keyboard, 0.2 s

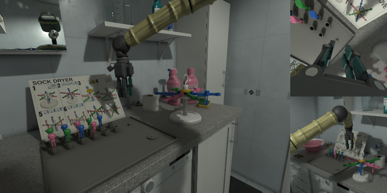R -105 132 704, 0 100 1, 50 -1 87, 32. Base. Camera 307, -1 22 98, 100 5 0

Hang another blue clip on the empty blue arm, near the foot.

> a48 f11 s24 e4
